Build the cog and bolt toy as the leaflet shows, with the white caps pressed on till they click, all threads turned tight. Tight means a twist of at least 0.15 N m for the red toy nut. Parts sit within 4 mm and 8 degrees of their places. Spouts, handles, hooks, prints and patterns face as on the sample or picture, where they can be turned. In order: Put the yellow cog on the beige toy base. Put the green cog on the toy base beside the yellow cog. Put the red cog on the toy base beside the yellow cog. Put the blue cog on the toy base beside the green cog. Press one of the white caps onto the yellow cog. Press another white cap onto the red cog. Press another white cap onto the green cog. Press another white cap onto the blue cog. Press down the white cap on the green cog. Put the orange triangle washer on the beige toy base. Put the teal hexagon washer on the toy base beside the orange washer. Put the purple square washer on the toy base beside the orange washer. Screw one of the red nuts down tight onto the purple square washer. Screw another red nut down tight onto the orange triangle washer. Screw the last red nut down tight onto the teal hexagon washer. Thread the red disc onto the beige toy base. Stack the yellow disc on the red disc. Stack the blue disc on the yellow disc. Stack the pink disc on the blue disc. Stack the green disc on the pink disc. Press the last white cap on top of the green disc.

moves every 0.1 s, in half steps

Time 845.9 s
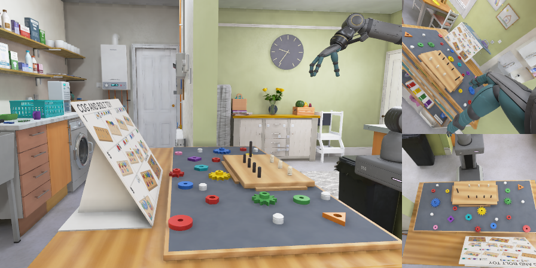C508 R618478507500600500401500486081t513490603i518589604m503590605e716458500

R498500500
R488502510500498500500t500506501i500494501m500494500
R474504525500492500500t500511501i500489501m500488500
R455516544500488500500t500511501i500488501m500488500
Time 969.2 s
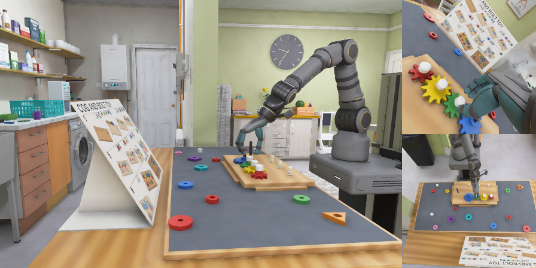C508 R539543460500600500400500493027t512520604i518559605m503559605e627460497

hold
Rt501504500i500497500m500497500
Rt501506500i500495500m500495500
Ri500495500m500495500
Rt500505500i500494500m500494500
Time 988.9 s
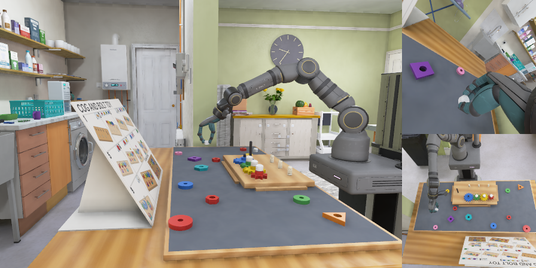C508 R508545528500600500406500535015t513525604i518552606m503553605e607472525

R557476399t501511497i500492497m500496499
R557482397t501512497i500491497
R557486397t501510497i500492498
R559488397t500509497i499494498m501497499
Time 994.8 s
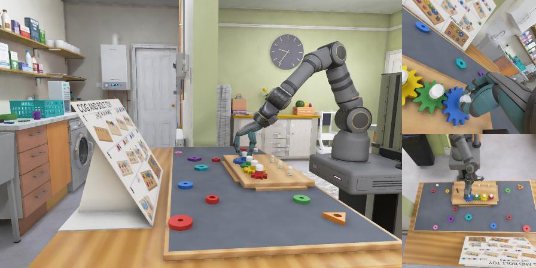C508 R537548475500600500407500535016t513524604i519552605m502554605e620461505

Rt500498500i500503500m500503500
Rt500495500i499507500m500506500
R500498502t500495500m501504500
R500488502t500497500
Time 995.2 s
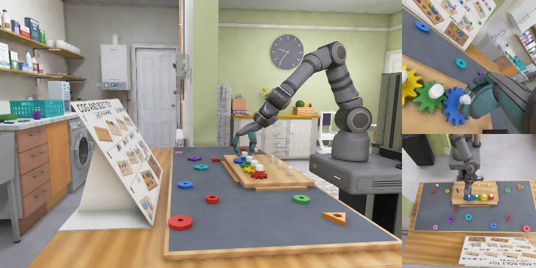C508 R537548475500600500407500536026t513520604i518558605m502558605e620461505

R500478502
R500472502
R500474502
R500482500
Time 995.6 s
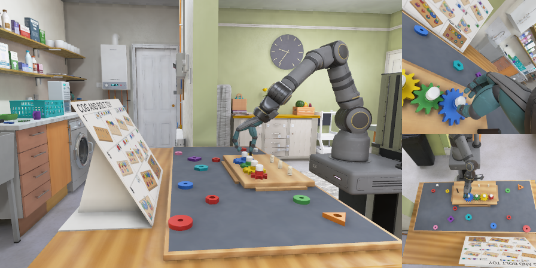C508 R538543475500600500407500536027t513519604i518559605m503558605e622460505

hold
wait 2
Rt500502500i499498500m501498500
R500502502t500505500i499496500m501496500
Ri500496500m500496500
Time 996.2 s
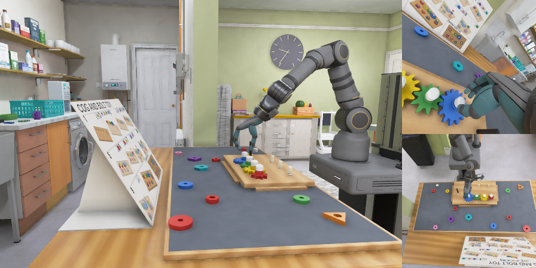C508 R538543475500600500407500535023t513521604i518557605m504557605e623460505

Rt500504500i500495500m500496500
Rt500503500i500495500m500496500
Rt500503500i500495500m500496500
Rt500503500i500495500m500496500
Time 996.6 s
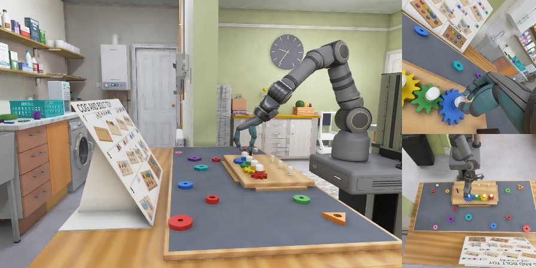C508 R538543475500600500407500536013t513526604i518551605m504552605e623460505

Rt500504500i500495500m500496500
Rt500504500i500495500m500496500
Rt500504500i500495500m500495500
R498504500t500504500i500495500m500495500
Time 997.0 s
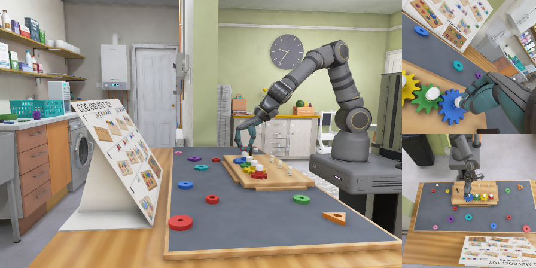C508 R538543475500600500407500536004t513530604i518546606m504547605e623460505

R498510500t499504500m500495500
R500516500t499504500
R500518502t500504500
R500518502t500501499i500497499
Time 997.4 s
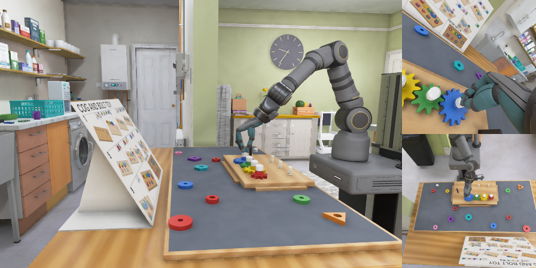C508 R537544475500600500406500535000t512533605i518543606m504542604e622460505

R500522502t501506498i499494498m500499500
R500524502
hold
R502522502i500494498
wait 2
R502514502
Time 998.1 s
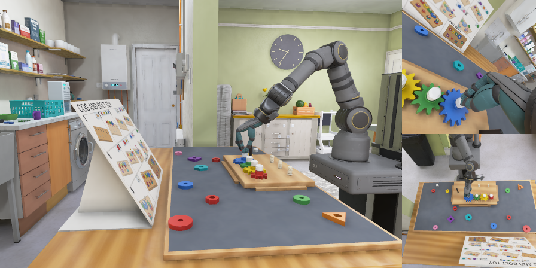C508 R537544475499600500406499535000t512533604i518542606m504541604e622461505

R502504502
R502496502
R500490502
R500490502t501506498m500498500
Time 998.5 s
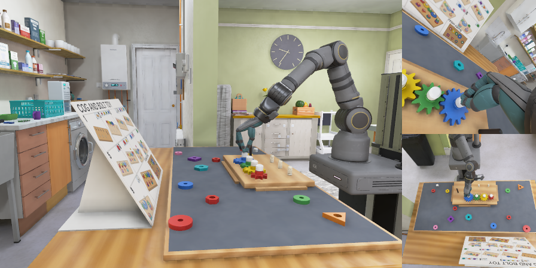C508 R538544475500600500407500536000t512534604i518541605m504541605e622460505

Rt501508497i499495498m500498499
Rt501509497i499494498m500498499
Rt502510497m500498499
Rt502510496i499492497m500497499
Rt502510496
Rt502505498i499498499m500502500
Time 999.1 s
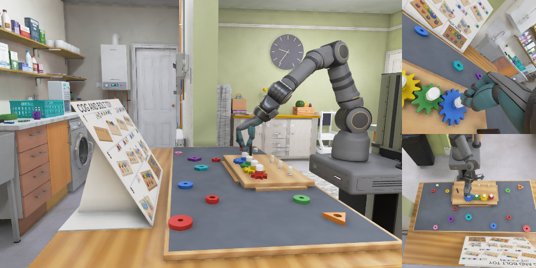C508 R538543475500600500407500536000t512536604i518540605m503540605e623460505

Rt501494500i499509501m500511501
R500502502t500486500i500512500m500516501
Rt500486500i501517501m500514500
Ri501515500
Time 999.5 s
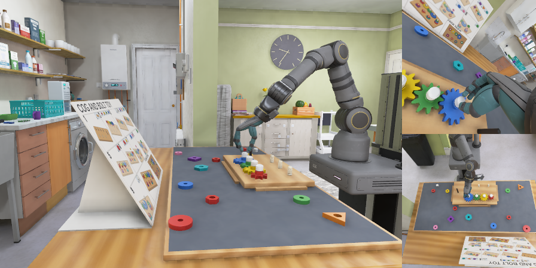C508 R538543475500600500407500536018t512523604i518553606m503555605e623460505

Rt501496501i500508500
R498506500i499502499
R498514500
R498520500
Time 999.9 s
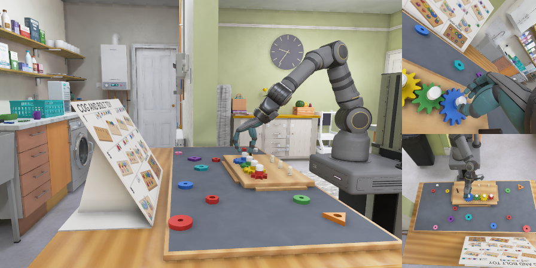C508 R538545475500600500406500535024t513521605i518558605m503557605e622460505

R500520502
R500514502
hold
hold
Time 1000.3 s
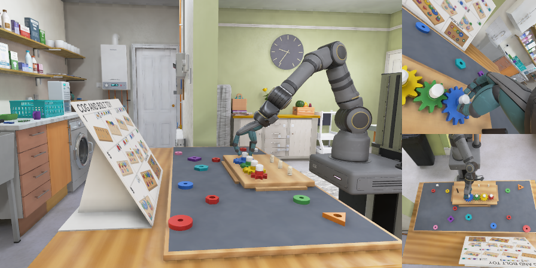C508 R538547475500600500407500535024t513521605i518558605m503557605e621461505

hold
Rt500504499i500498500m500498500
R498502502t500507499i500496500m500496500
Rt500506500i500496500
Ri500496500m500496500
Rt500498500i500499500m500496500
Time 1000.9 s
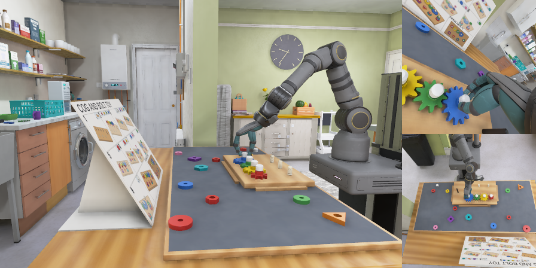C508 R538547475500600500407500536017t513524605i518554605m503553605e621461505

Rt500502499m501500500
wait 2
R500498500
hold
R500496500
hold
R498496502
R498496502
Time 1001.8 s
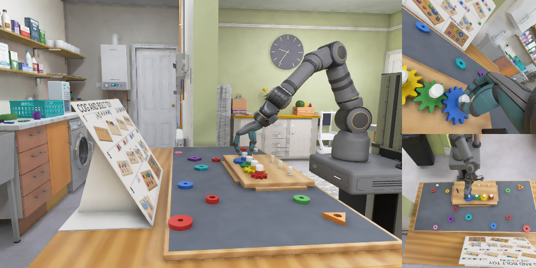C508 R538547475500600500407500535017t513525604i518555605m504555605e621461505

Rm499499500
hold
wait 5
R498496502t500501500
Rt500501500i500500501
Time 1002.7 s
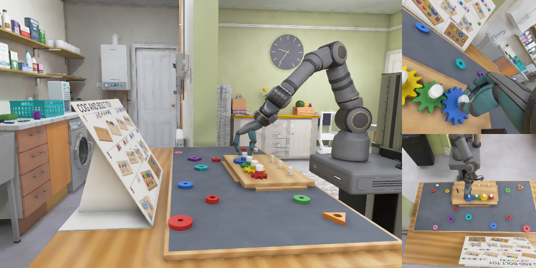C508 R538547475500600500407500536017t513524605i518555605m503554605e621461505

Rt500499500i500501500m500501500
R500498502t500498500i500502500m500502500
Rt500498500i500503499m500503500
R500496500t500497500i500504500m500504500
R499484496t500496500i500504500m500505500
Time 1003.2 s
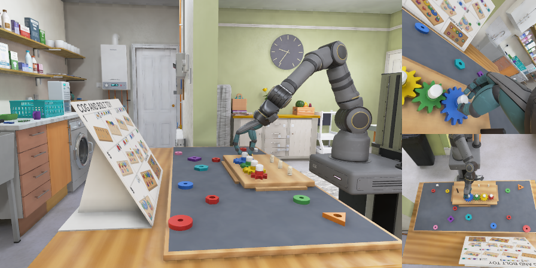C508 R538546475500600500407500536023t513522605i518558605m503557605e621461505

R501472487
R503474460
R505488433
R503504423
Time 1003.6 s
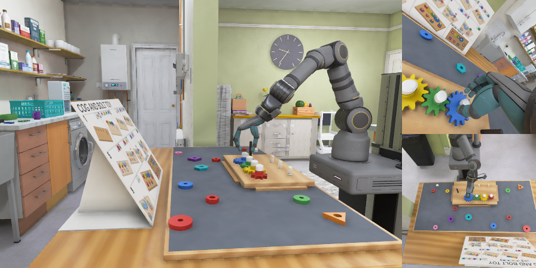C508 R538542469500600500407500536029t513519605i518560606m503561605e621461503

R504512434
R501520461
R500524484
R500520498
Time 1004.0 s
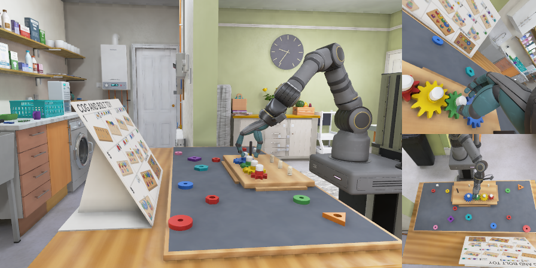C508 R539545460500600500407500536029t513519605i518560606m503561605e616464500

R500512502
hold
hold
hold
R498500502t500505500i500496500m501497500
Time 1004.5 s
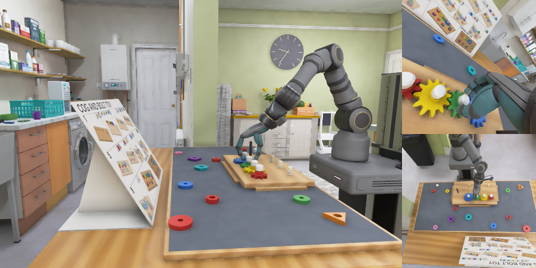C508 R539547460500600500407500536029t513519605i518560606m503561605e616464500

Rt500507500i500494500m501495500
Ri500494500m500495500
Rt500505500i500494500m500495500
Rt500500499i500494500m500495500
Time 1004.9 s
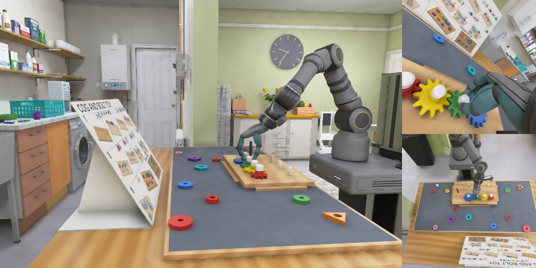C508 R539547460500600500407500536018t513524605i518554606m503555605e616464500

Ri500499500m500495500
Rm500494499
Rt500503500i500496499m500499500
Ri500495499m500501500
hold
Rm500500499
R500496502i500497499m500499499
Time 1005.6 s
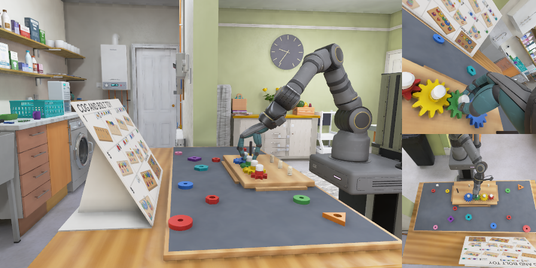C508 R539547460500600500407500536016t513523605i518552606m503553605e616464500

hold
hold
R500496500
hold
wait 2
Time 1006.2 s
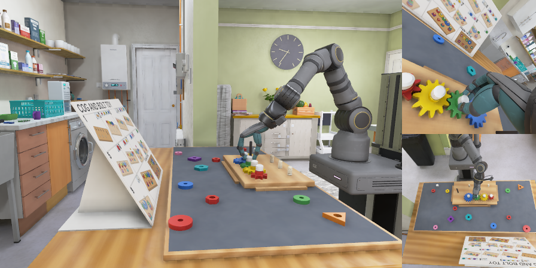C508 R539547460500600500407500536016t513524605i518552606m503553605e616464500

hold
R500496502t500501500i500498500
Rt500499500i500501500m500499500
R500496502m500501500
R500494502t500498500i500502500m500502500
R500478502t500497500i500502500m500503500
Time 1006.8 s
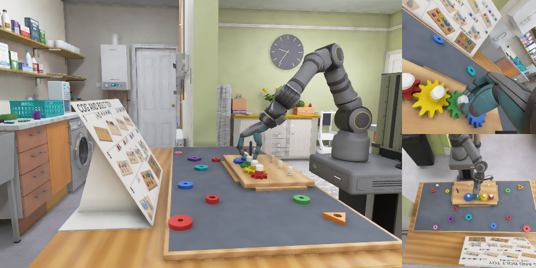C508 R539546460500600500407500535019t513522605i518554606m503554605e616464500

R500458502t500497500i500503500m500503500
R498448502t500493500i500509500m500508500
R500454502t500489500i500513500m500513500
R498470500t500485499i499516499m500516499
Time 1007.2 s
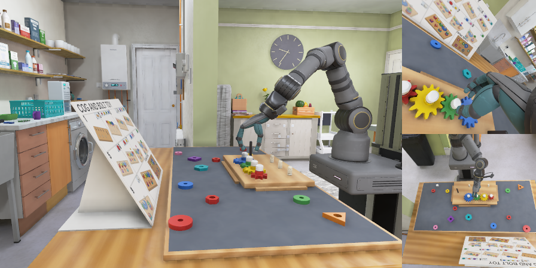C508 R539538460500600500406500535034t512516605i519562606m503562606e619462501

Rt500489499
Rm500506500
Ri500502500
hold
hold
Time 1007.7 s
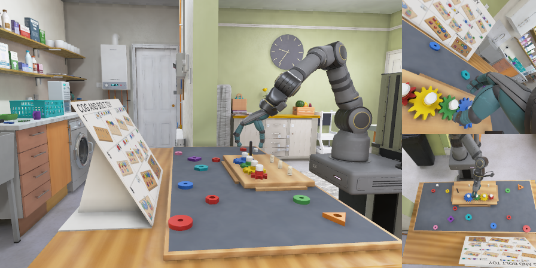C508 R539537460500600500407500536056t512505604i518574605m503573605e620462501

R493496495499498504500
R475490481494492512500
R451480456489484523500e491506486
R430468426481474533500e485510479
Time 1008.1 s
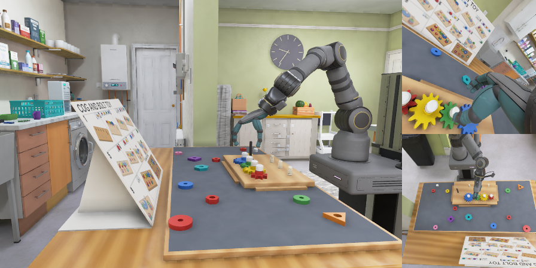C508 R534535456494600497405495531056t512505604i518574605m503573605e619462500

R419456393475462543500e481514471
R419444360470448548500e476520466
R437438332466432551500e474526459
R469440308469418546500e476530450
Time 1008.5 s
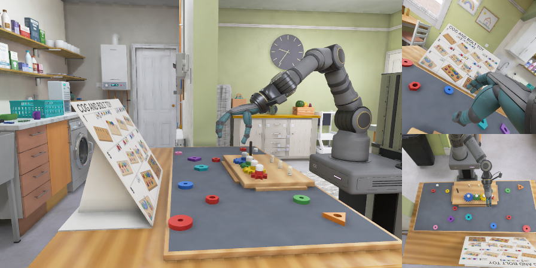C508 R520526432471592475404472506056t512505604i518574605m503573605e614466494

R514456296475406536500e479534443
R561478298487396523500e484536436
R603510311503390514500e489540431
R636540330525386509500
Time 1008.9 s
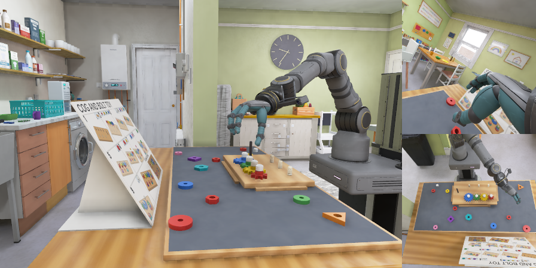C508 R528522396480584450423455454056t512505604i518574605m503573605e611472483

R653568361541388511500
R656588401554398510500
R641594444559412509500
R618584476559430509500
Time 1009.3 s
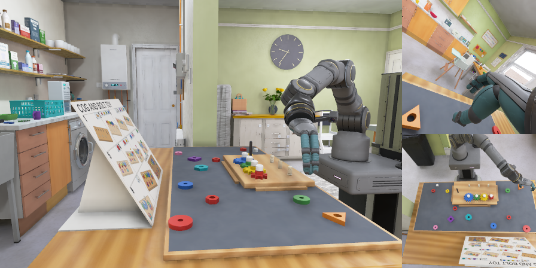C508 R555536375501596472472474408056t512505604i518574605m503573605e612482470

R589568496551448509500
R561546505539464508500
R534526507524480505500
hold
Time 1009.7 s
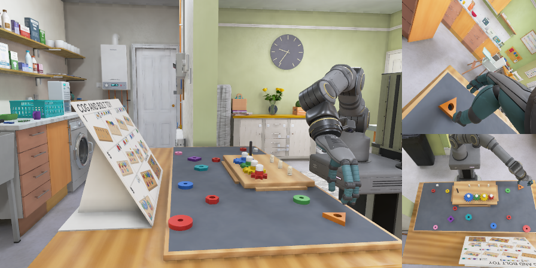C508 R568546376500600499498499400056t512505604i518574605m503573605e615487463

hold
hold
R500514502500498500500
R501530504
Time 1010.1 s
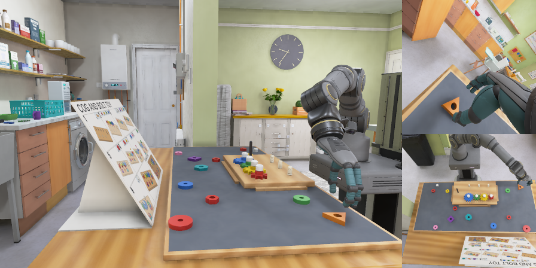C508 R569548376500600500500500400056t512505604i518574605m503573605e615487462

R501542506500496498500
R501544506
R501540504
R500530502
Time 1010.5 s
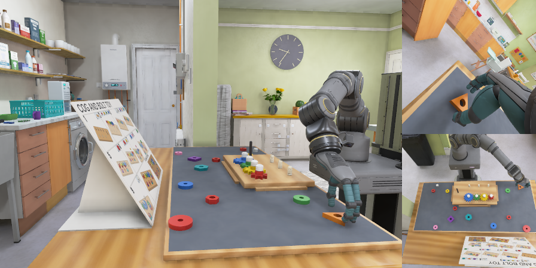C508 R569556377501600500501500400056t512505604i518574605m503573605e613489462

R500518502
R500508502
hold
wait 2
R496502499t500507500i500496500m500495500
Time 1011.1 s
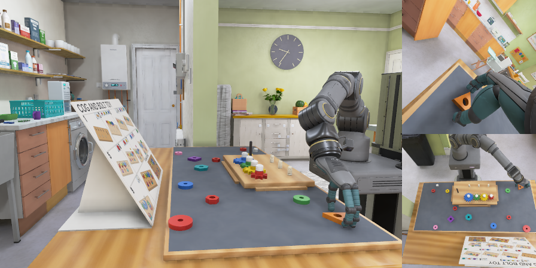C508 R569558377501600500501500400056t512505604i518574605m503573605e613490462

hold
R496502499i500495500m500495500
Rt500505500i500495500m500495500
Rt500504500i500495500m500495500
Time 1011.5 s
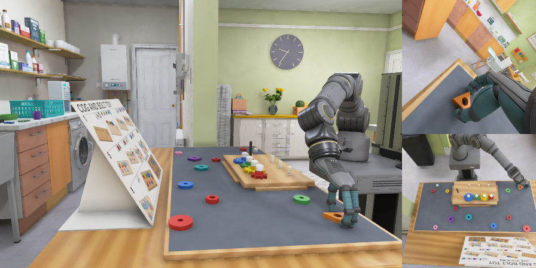C508 R568558376501600500501500400043t513512604i518568605m503567605e613491461

Rt500504500i500495500m500495500
Rt500504500i500495500m500495500
Rt500504500i500495500m500495500
Ri500494500m500495500
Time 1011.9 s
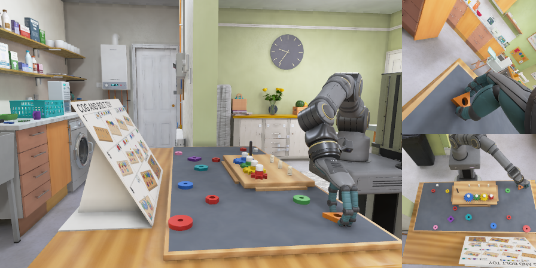C508 R568558376501600500501500400034t513516604i518562606m503562606e613491461

R498496502t500498500i500499500m500494500
R499480506500504500500m500494500
R498460519500508500500t500499500m500494499
R496448548498512500500
